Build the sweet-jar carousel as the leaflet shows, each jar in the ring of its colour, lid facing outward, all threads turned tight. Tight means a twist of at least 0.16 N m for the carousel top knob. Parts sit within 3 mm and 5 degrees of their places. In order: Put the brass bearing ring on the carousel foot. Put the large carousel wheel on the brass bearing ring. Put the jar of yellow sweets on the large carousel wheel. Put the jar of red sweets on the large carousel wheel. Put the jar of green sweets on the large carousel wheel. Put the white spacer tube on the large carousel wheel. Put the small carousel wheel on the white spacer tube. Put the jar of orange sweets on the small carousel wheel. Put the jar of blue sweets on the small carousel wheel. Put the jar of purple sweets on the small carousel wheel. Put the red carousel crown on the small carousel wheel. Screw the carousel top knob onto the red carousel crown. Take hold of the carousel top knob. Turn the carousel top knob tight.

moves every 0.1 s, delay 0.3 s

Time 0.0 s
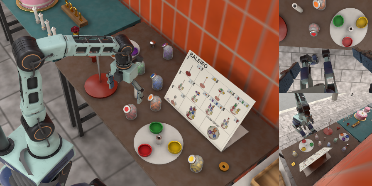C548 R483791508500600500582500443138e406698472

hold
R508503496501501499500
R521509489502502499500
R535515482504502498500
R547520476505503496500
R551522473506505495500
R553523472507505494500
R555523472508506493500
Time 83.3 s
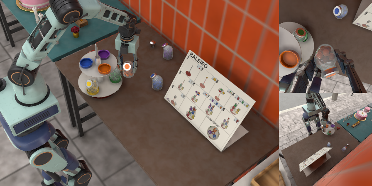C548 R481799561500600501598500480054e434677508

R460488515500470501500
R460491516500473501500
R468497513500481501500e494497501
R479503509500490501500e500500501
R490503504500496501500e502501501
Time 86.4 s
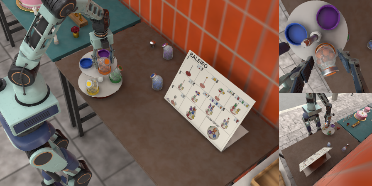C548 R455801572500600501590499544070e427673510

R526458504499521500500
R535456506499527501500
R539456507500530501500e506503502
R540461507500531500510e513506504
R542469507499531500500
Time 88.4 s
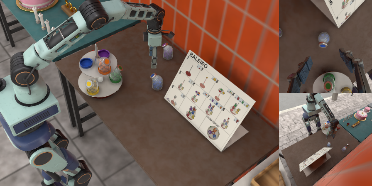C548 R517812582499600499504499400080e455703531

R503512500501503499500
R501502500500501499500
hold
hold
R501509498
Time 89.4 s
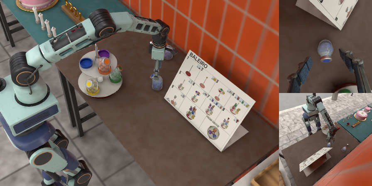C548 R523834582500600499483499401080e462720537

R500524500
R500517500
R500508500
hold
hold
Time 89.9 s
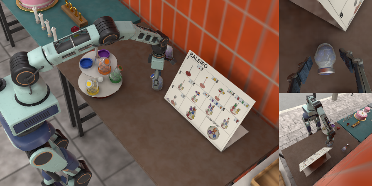C548 R523847582500600500483500401080e464728538

R500500500500500500464
R500500500
hold
hold
hold
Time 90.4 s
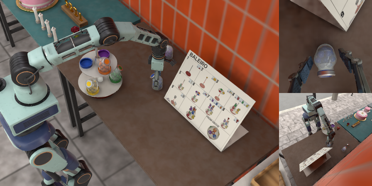C548 R523848582500600500483500401067e465729538

hold
hold
hold
R500486500
R500472499
R497465496
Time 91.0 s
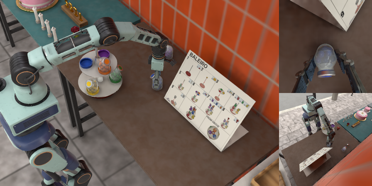C548 R523848582500600500483500401054e465729538

R492468492500499501500
R484464484500497501500
R477459475500496500500
R473455469500495500500
R471455468499495501500e476454471
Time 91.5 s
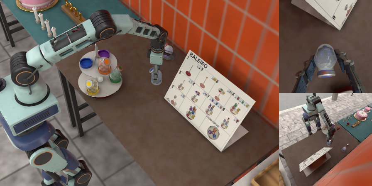C548 R519832578500600500485500401054e460714533

R471456469499495502500
R471456468499494501500
R470456467499494501500
R469457469500494501500
R467457471500494501500
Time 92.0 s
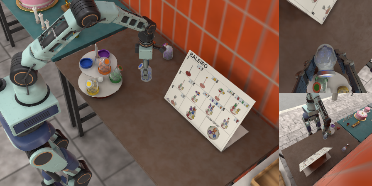C548 R505810563501600500493501400054e449692521

R464457474499494501500
R459459480499494502500
R455463487499494502500
R452469499499494501500
R449475511500494501500
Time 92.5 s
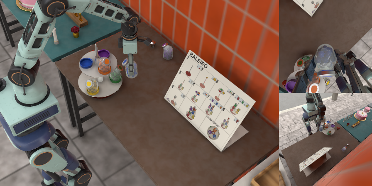C548 R484785547501600501506500400054e419669509

R449486524500494501500
R452496534500494501500
R456503541500494502500
R457507545500494502500
R459510545500494501500
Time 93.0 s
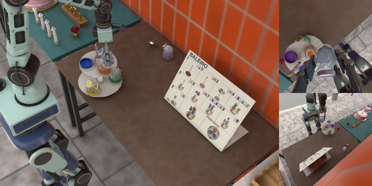C548 R460775552502600500515500401054e395662511

R461511543501495500500
R466512537501496500500
R474512529501497501500
R484517518501498501500e522505506
R493522508501498501500
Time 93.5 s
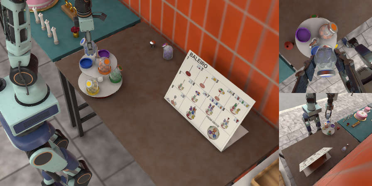C548 R436780577501600499526499403054e395663516

R498527502
R499528501
R499518501
R500505500
hold
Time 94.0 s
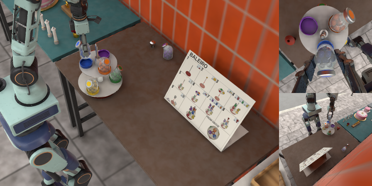C548 R431793583500600500529500404054e408666520

hold
R500508499
R499516499
R500517500
R500514500
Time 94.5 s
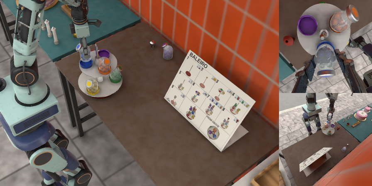C548 R431795583500600500529500404054e409666521

R500512500
R499509500
R500505500
hold
hold
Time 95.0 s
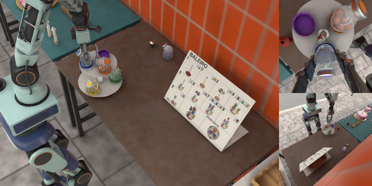C548 R431804582500600500529500404054e415669525

R500500500500500500516
hold
hold
hold
R500498500
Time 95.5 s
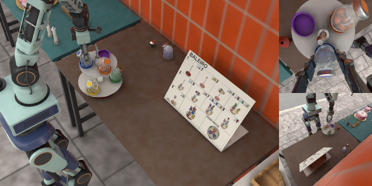C548 R431805582500600500529500404060e416670525

R500485500
R501470500
R501457499500497500500
R501453499500494501500
R506460499499491501500
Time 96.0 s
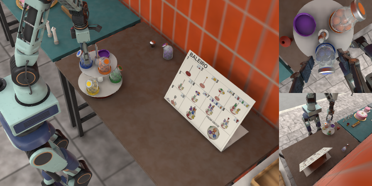C548 R431798582500600500529500404070e411667522

R515469497499487502500
R531476494499481503500
R545479490498476504500
R554483488497472504500e540510495
R557487487496470503510e546514495
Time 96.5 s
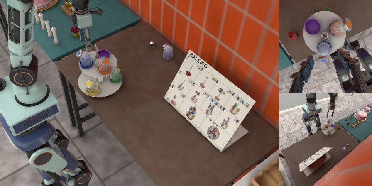C548 R438778581498600499549501413070e401664516

R557493489496469503500
R556499494496468502500
R554507500496468501500
R552514506495468501500
R548522512495468500500
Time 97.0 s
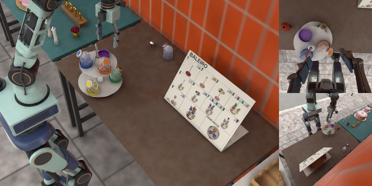C548 R467772575494599490588501452080e424672514

R544528517495468499500
R539532520495468499500
R535534524496469498500e527536525
R533538527496468497500e523536525
R531540528497468497500
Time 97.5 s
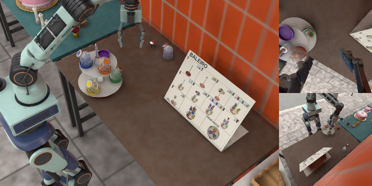C548 R493783581500598479599502510080e447691525

R531543531497468496500
R531545531497469496500
R530546531498471496500
R528546528499474495500
R521540522499481496500
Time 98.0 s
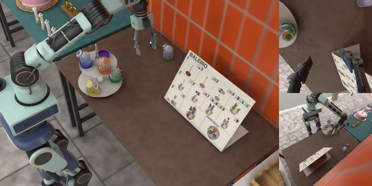C548 R509802595515596476580502559080e456707537

R513530515500489497500
R507517508501494498500
hold
R500501501
hold
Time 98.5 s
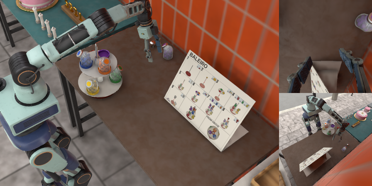C548 R520823606527594481555501584080e459726549

hold
hold
B504502500
B514509500
B526516500
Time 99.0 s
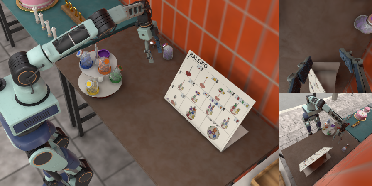C548 R520823606528594482554500584080e459726548

R500502502499500500500 B531519500
R500501501 B526517500
B513509500
hold
hold
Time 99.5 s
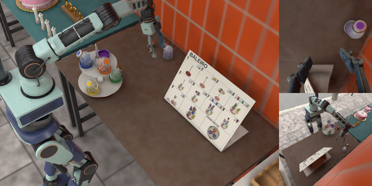C548 R525823618528594481554501584080e463726558

B500500500
B502501500
B504502500
B505503500
B505503500
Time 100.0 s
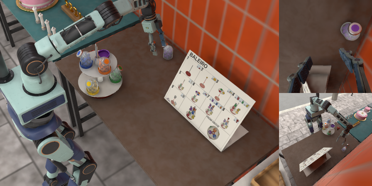C548 R526823621528594481554501584080e465726563

B505504500
B506504500
B507504500
B508504500
B508505500
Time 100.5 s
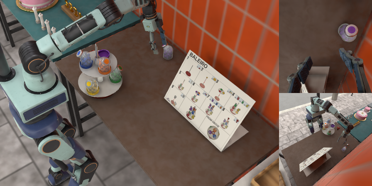C548 R527823623528594481554501584080e465726565

B508505500
B508506500
B508506500
B509505500
B509505500
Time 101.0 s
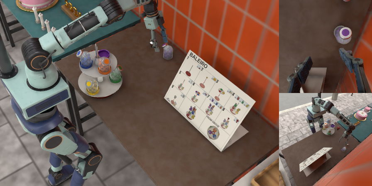C548 R529823628528594481554501584080e467726570

B509506500
B509506500
B509506500
B509505499
B509505499
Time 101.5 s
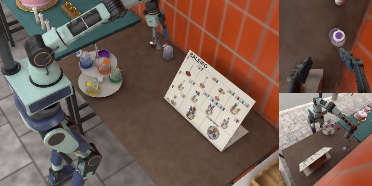C548 R531823634528594481554501584080e470726576

B508505500
B508505501
B508505500
B507505500
B506504500
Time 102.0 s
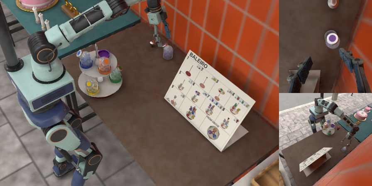C548 R533823639528594481554501584080e472726581

B506504500
B506503500
B505503500
B504503500
B503502500
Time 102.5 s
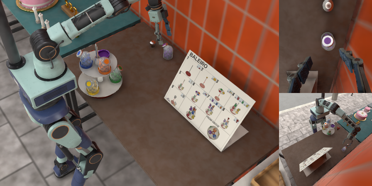C548 R535823643528594481554501584080e473726585

B503501500
B502501500
hold
hold
hold
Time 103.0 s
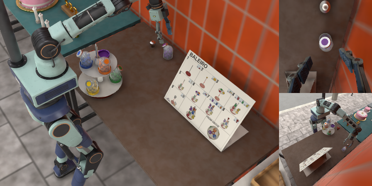C548 R536823644528594481554501584080e474726587

hold
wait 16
R502510501
R504520502
R506529501500500499500
R507533499
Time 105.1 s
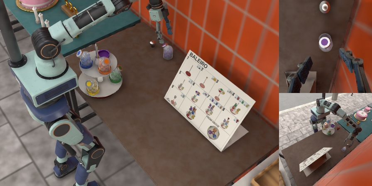C548 R536823644528594481554501584080e474726587

R507534497
R507533496
R505526497
R503518498
R502509499
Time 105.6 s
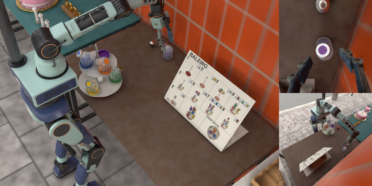C548 R539840644528594481554501584080e475740591

hold
hold
R500499500500500500464
R500500500
hold
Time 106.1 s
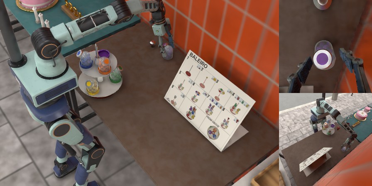C548 R540847643529594481554500584080e476743591

hold
hold
hold
hold
hold
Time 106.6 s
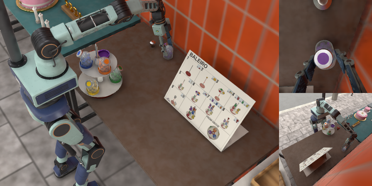C548 R541847643529594481554500584055e476743591

R500486500
R499473500e502483493
R496468498500503500500
R489473495500506500500
R476472491500510500500
R463469486500515501500
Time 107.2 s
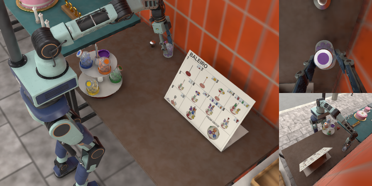C548 R540841643529594481554500584055e476739590

R455466482500519501500
R452466480499522501500
R451467481499523501500e488464489
R450467481499524501500
R449467480499526502500
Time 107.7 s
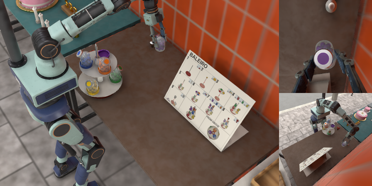C548 R525825637525594477572499570055e473719584

R449468480499527502500
R449468480499527501500
R450468480499526501500
R450469481499525502500e479471482
R449469480499525502500e476471480
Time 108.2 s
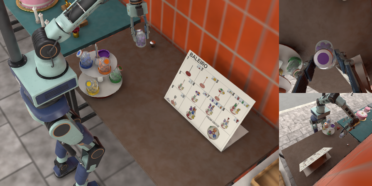C548 R495806625510594468597499525055e461695576

R448470478499523501500e471469480
R450472479499521501500
R460480481499517501500
R470489483499513501500
R478500482500509502500
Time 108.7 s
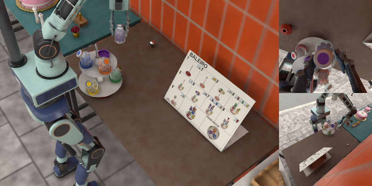C548 R470792615496594467599499485055e450680567

R485510479500507501500
R489517477500505501500
R491518478
R494510487
R498502496
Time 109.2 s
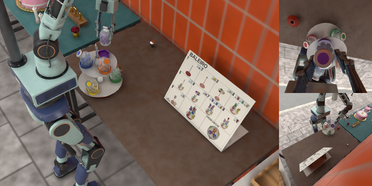C548 R455788604488594468593499463055e438671560

hold
hold
R500507500
R500514500
R500515501
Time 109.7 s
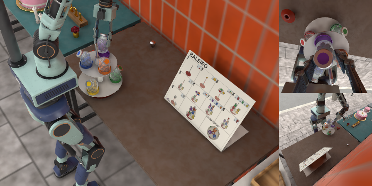C548 R452793598487594469592500461055e436671559

R500513501
R500511500
R500510500
R500509500500501500500
R500507500
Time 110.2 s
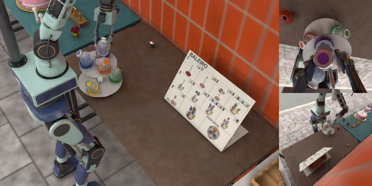C548 R452800599486594468592500461055e441673561

R500504500
hold
hold
R500500500
hold
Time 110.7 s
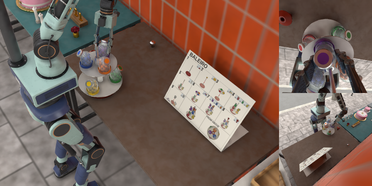C548 R452804599486594468592500460055e444675562

hold
R500500500
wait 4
R500500500500500500515
hold
hold
hold
R501498502
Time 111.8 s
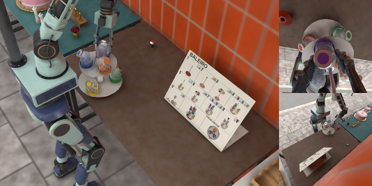C548 R452804599486594469592500460060e443675562

R504490509
R508480518
R511471526499501500500
R511468528499503500500
R509474526499504501500
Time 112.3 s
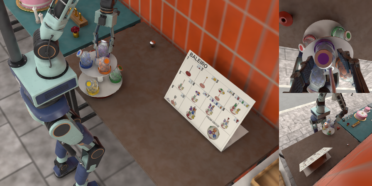C548 R453800601486594469592500460070e443675563

R504486521498505501500
R496502524498507501500
R488517528497510502512
R482530532496514502500
R479538534496516503500e522533534
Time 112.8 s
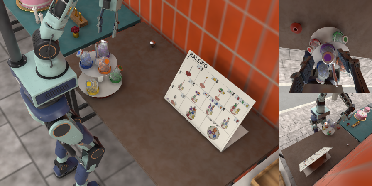C548 R457788615483593468589500454070e445678569

R477542533497517503500e520535532
R475544531497517503500e517535531
R477541526497515503500
R481538520499513503500
R485535510500511502500
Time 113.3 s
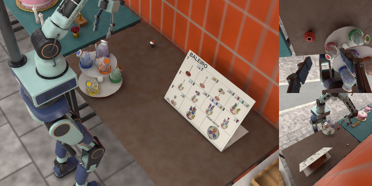C548 R448804631471590467575500434082e454692583

R489531501500507501500
R491528496500504501500
R492525495
R496515497
hold
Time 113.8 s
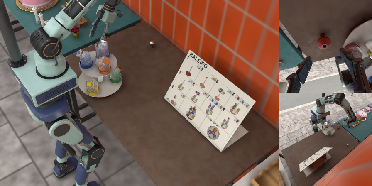C548 R438826639460586470558499419082e460708595

hold
hold
R499509498
R497518496
R495525494
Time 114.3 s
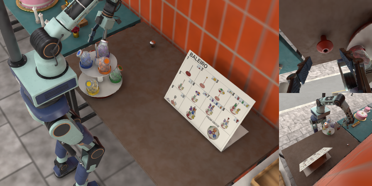C548 R436832638459586471557500418082e461710596

R493527494501500499500
R493523495e504513504
R496515497
R498508498
hold
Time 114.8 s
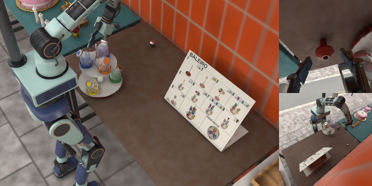C548 R434843635459587471558500418082e462716599

hold
R501500500500500500464
hold
R500500500
hold
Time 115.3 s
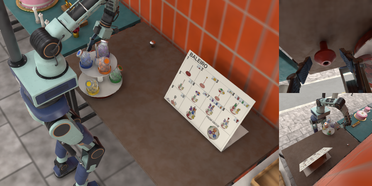C548 R433846635460587472558500418082e463717599

hold
hold
hold
hold
R500486500
